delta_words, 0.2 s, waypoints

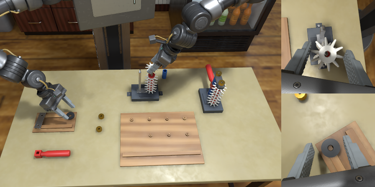R -302 857 549, 48 87 -14, -29 0 -96, 51. L 61 710 689, -48 87 14, 27 0 96, 58. Base. Camera 1672, 1 80 60, 100 -2 0

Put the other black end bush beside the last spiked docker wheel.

R down 25 L down 23 ccw 1 close 10 B500500500
